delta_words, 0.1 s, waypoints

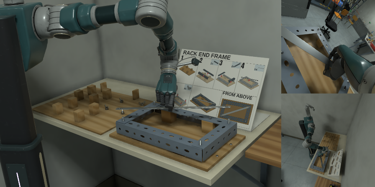R 79 526 1242, -4 100 1, -18 0 -98, 9, tips 17 30 107, 18 64 108, 6 44 67, -10 41 60, -22 41 54. Base. Camera 633, -3 34 94, 100 7 0

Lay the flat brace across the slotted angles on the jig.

R right 7 down 17 near 3 cw 1 close 9t500504499i500497499m500500500r500500500l500500500 B500500500
